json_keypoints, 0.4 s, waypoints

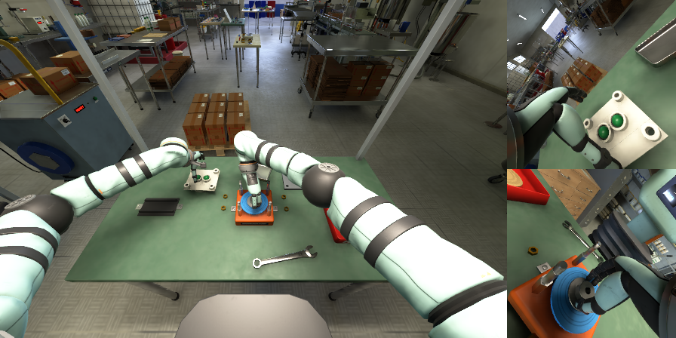R 462 -5 74, 0 0 -100, -98 -18 0, 36, tips 13 15 105, 18 64 106, 3 64 106. L 593 223 91, 0 0 -100, -100 0 0, 81, tips 13 23 96, 18 -102 96, 3 -103 97. Base. Head 0 42. Camera 119 1 598, 69 0 -73, 0 -100 0
{"right": {"points": [462.7, -4.4, 194.1, 489.9, 0.4, 74.0, 434.6, -9.5, 74.2], "thumb": [12.8, 15.0, 104.6], "index": [17.9, 63.7, 105.7], "middle": [3.2, 63.7, 105.6]}, "left": {"points": [592.8, 223.3, 210.5, 542.3, 223.3, 90.6, 642.9, 223.0, 90.4], "thumb": [12.8, 23.4, 95.8], "index": [18.0, -102.4, 95.6], "middle": [3.2, -102.6, 96.8]}, "base": [0.0, 0.0, 0.000], "head": [0.001, 0.733]}

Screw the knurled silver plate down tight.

{"right": {"points": [462.4, -3.5, 194.3, 479.7, -1.0, 74.3, 445.0, -7.2, 74.3], "thumb": [12.6, 17.4, 104.6], "index": [17.9, 58.5, 105.7], "middle": [3.2, 59.5, 105.7]}, "left": {"points": [592.6, 223.8, 210.4, 542.2, 223.8, 90.5, 642.8, 223.6, 90.4], "thumb": [13.0, 23.8, 94.8], "index": [17.6, -102.6, 95.3]}, "base": [0.1, 0.0, 0.000]}
